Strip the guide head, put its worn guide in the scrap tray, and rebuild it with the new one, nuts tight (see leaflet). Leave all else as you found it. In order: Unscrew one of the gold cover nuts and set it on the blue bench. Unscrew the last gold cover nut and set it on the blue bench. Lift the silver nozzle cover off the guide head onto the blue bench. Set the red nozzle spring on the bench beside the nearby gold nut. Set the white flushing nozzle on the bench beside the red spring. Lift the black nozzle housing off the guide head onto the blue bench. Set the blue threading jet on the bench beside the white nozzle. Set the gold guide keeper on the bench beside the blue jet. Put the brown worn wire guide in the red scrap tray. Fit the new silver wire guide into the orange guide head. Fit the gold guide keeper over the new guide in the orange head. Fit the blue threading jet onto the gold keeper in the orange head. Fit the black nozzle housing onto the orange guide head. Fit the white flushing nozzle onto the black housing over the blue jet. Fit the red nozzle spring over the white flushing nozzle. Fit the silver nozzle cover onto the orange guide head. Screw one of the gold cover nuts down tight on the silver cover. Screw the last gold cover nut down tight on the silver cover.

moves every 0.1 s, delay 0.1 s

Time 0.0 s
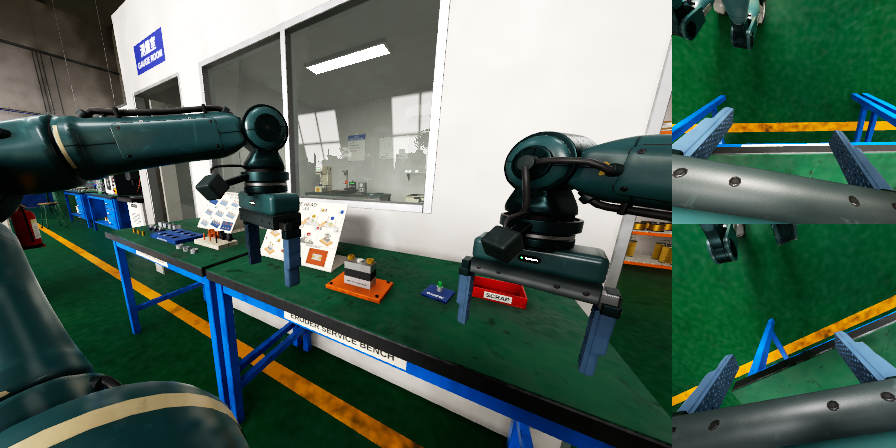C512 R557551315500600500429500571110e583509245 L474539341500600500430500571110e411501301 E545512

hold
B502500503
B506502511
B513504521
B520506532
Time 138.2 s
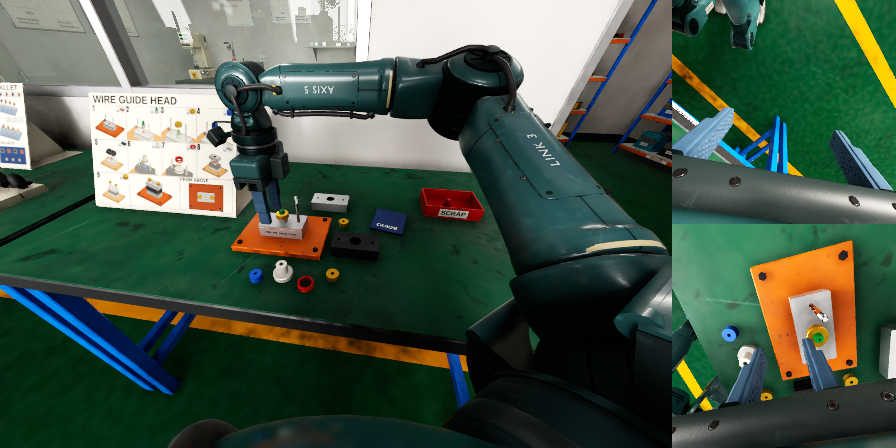C537 R467564343500600501515499599042e542511333 L387531238500600500412500453110e406492167 E472537

R490513460
R492519468499500500500
R495524480
R498524490
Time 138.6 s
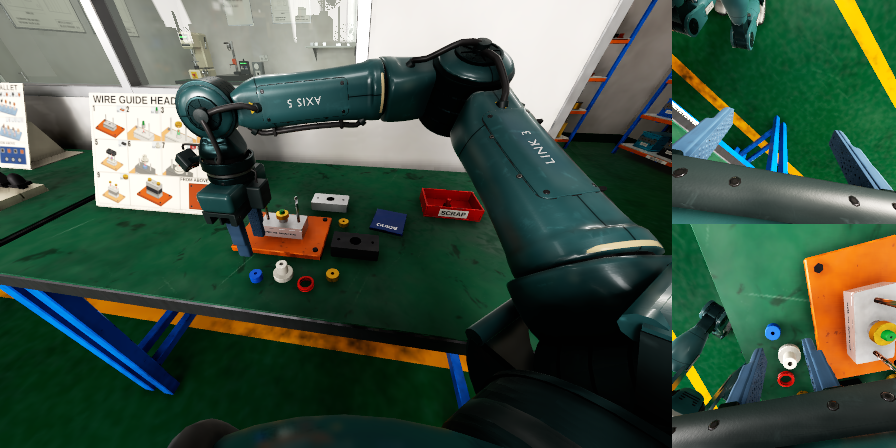C537 R463569326500600501515499599042e538510332 L387531238500600500412500453110e406492167 E472537

R499515497
hold
R500500500
hold
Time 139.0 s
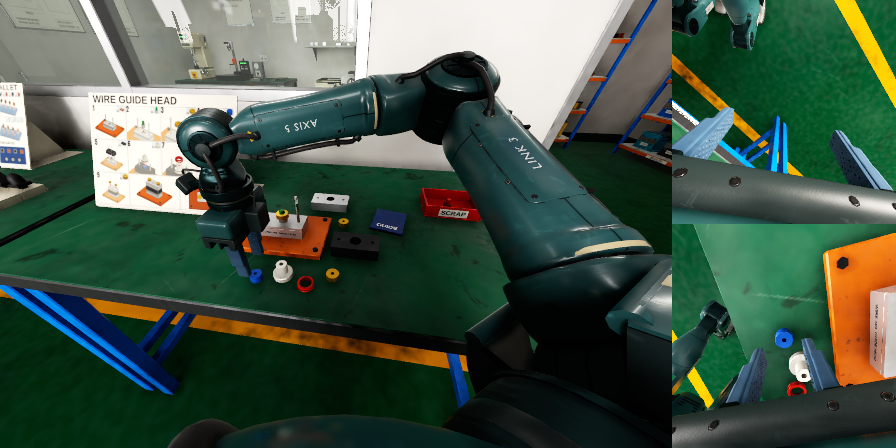C537 R462576323500600500515500599042e537513333 L387531238500600500412500453110e406492167 E472537

R500501500
R500509500
R500517500
R500520500e496505501
R500519500
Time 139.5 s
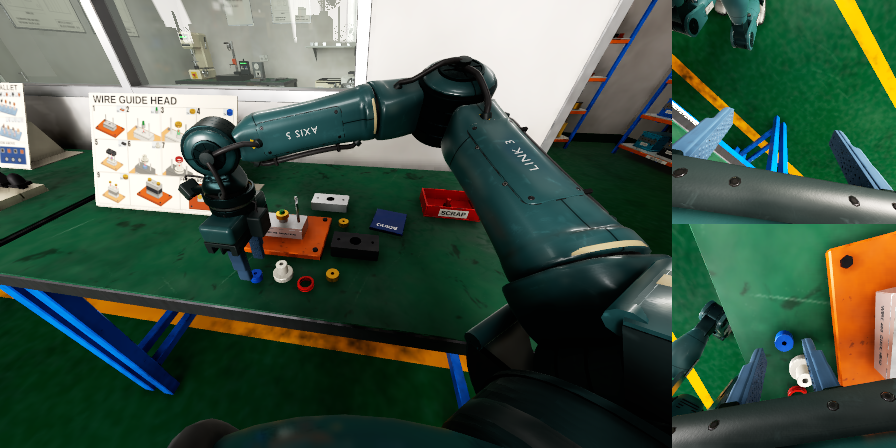C537 R462579323499600500515500599042e536514334 L387531238500600500412500453110e406492167 E472537

R500514500
R500510500
hold
R500501500500500499500
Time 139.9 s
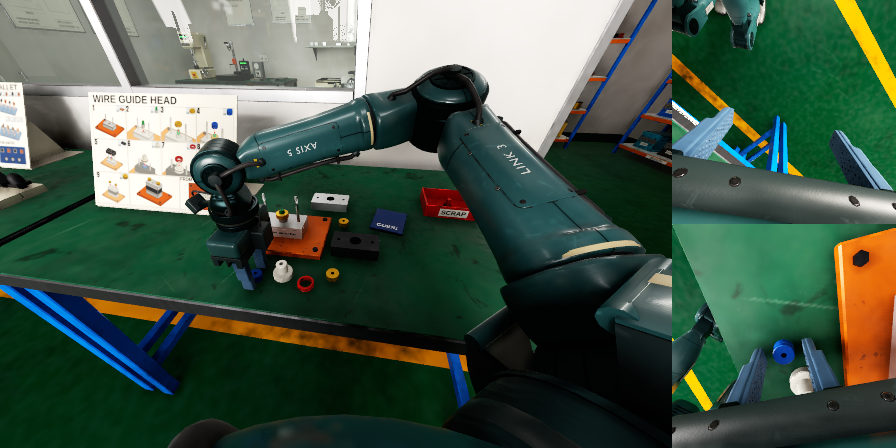C537 R462585323499600500515500599042e535516334 L387530238500600500412500453110e406492167 E472537

R500500500
R500500500500500500460
R501500500500500500460
R500500500500500500461
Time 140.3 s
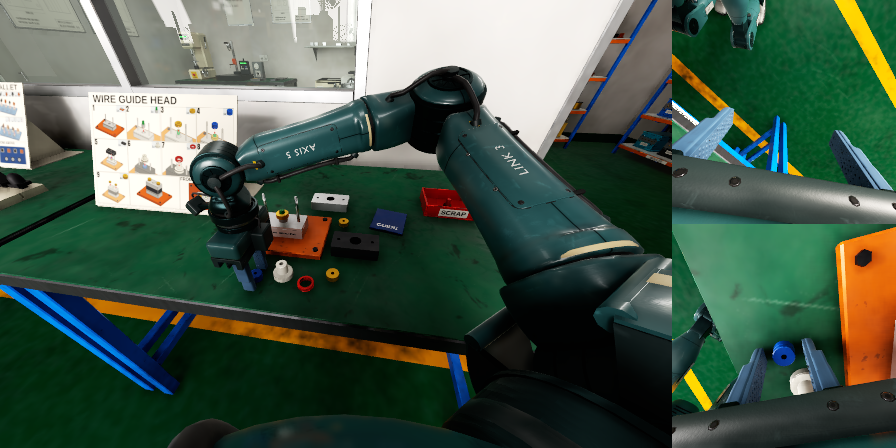C537 R462586323500600500515500599042e535516334 L387530238500600500412500453110e406492167 E472537

R500500500
hold
hold
hold
hold
